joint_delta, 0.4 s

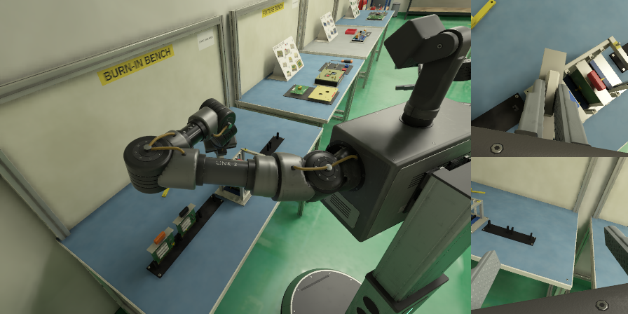R joints -16 65 61 120 -64 28 -124, 426 -454 409, 71 67 -21, 69 -59 42, 110. L joints 120 70 -108 138 -69 -18 -34, 485 369 274, 61 -9 -78, -16 -99 -1, 11. Torso joints 797. Base. Camera -250 579 842, 73 -28 -63, -40 -91 -6

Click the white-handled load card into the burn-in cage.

R499498500500500501498500 L576259350526452434936489 T501 B500500500
